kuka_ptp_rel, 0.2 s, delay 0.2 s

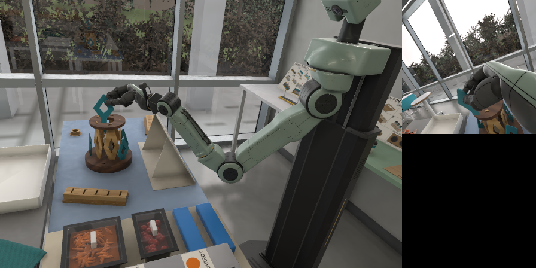R joints 38 33 105 -29 -63 84, 629 -526 1101, 81 -43 -40, -37 -90 23, 0, tips 19 46 148, 31 64 149, 8 64 149, -13 51 67. Torso joints 525. Base. Camera 917 480 1486, -54 -72 -44, -83 55 11

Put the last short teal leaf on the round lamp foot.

PTP_REL {A1 -3.68, A2 -1.43, A3 -2.96, A4 -6.81, A5 -1.06, A6 7.55}
